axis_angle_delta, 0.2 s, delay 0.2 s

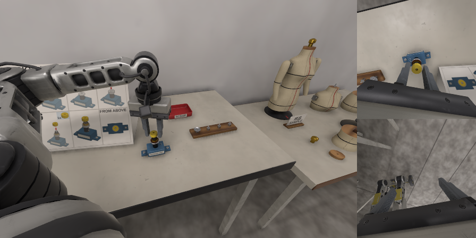R 303 -359 147, 0 0 -100, 0 -100 0, 110. L 336 332 89, -1 0 -100, -49 87 1, 32. Base. Head 38 36. Camera 109 54 396, 64 50 -58, 61 -79 0

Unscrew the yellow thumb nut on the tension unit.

left position: 0.0 0.0 0.0; rotation: 0.00 0.00 -1.00 46.3
base: 0.0 0.0 0.0
head: -0.2 0.0
